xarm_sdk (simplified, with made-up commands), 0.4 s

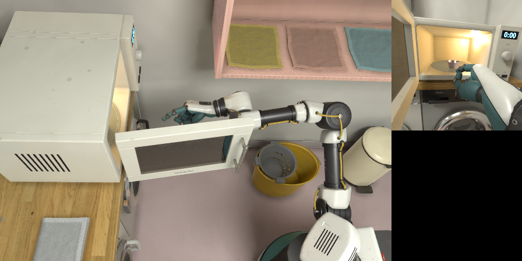R 673 -432 988, 62 44 -65, 79 -38 49, 0, tips 33 78 94, 29 110 122, 6 40 64, -10 38 59, -22 37 55. Camera 666 146 1933, -4 -51 -86, -100 1 5
arm.set_servo_cartesian([673.4, -431.5, 987.8, 143.2, -35.2, 87.8])
arm.set_gripper_position(0)
arm.move_thumb(32.6, 77.9, 94.4)
arm.move_index(28.8, 109.9, 121.6)
arm.move_middle(5.6, 40.1, 64.2)
arm.move_ring(-9.6, 37.8, 58.9)
arm.move_little(-22.2, 37.3, 54.8)

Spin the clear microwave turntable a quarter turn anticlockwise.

arm.set_servo_cartesian([754.9, -429.7, 975.6, 134.0, -29.6, 94.0])
arm.move_thumb(32.6, 77.8, 94.3)
arm.move_index(28.7, 109.9, 121.7)
arm.move_middle(5.6, 39.7, 63.6)
arm.move_ring(-9.6, 37.8, 58.8)
arm.move_little(-21.9, 37.7, 55.4)
